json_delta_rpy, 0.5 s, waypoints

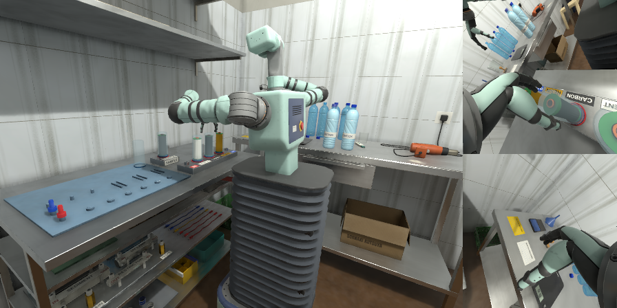R 269 -506 313, 0 0 -100, 50 -87 1, 81, tips 13 -10 103, 18 89 104, 3 90 105. L 448 -88 186, -1 0 -100, 56 83 -1, 73, tips 13 3 105, 20 -82 105, 5 -82 105. Base. Camera -303 924 393, 49 -83 -26, -86 -52 3

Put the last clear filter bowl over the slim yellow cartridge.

{"right": {"position": {"x": -0.4, "y": 0.5, "z": 0.3}, "rotation": {"roll": 0.2, "pitch": 0.1, "yaw": 0.2}}, "left": {"position": {"x": 41.1, "y": 48.1, "z": 20.0}, "rotation": {"roll": 0.1, "pitch": 0.1, "yaw": 14.4}, "thumb": {"thumb_x": -0.6, "thumb_y": -0.1, "thumb_z": 0.0}, "index": {"index_x": -0.1, "index_y": 0.1, "index_z": -0.1}, "middle": {"middle_x": -0.6, "middle_y": -0.4, "middle_z": -0.1}}, "base": {"forward": 0.1, "left": -0.2, "turn_left": 0.0}}
